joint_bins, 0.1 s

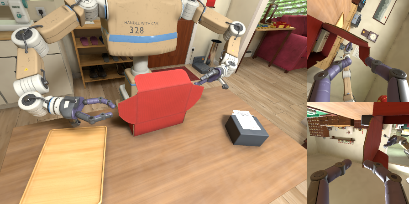R joints 53 58 -72 66 1 61 -24, 518 -294 995, 41 91 0, -91 41 0, 23, tips 0 -21 146, 0 19 146. L joints 72 49 -108 92 24 31 -76, 472 97 1012, 28 -96 1, 47 15 87, 26, tips 0 23 146, 0 -20 147. Torso joints 493. Base. Camera 908 -340 1353, -68 36 -64, 39 92 9

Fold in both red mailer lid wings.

128 128 128 128 128 128 128 52 128 128 128 128 128 128 120 127 137 124 127 128 163 52 128 128 128 128 128 128 128 128 128 128
